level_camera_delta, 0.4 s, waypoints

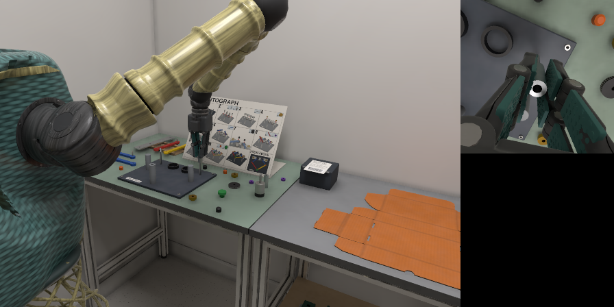R -103 456 1267, 0 100 0, 91 0 -41, 13. Base. Camera 563, 1 34 94, 100 -3 0

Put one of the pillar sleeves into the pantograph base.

R500505500500500500487 B500500500
